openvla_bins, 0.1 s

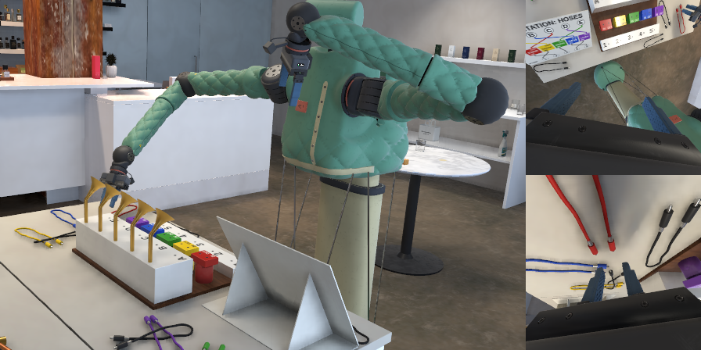R -617 113 2266, -23 91 -33, 95 13 -29, 32. L 70 -233 1591, -16 82 55, -21 -58 79, 110. Base. Camera 780, 6 -97 -25

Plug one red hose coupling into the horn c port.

128 133 129 128 128 128 75 128 128 128 128 128 128 255 128 128 128
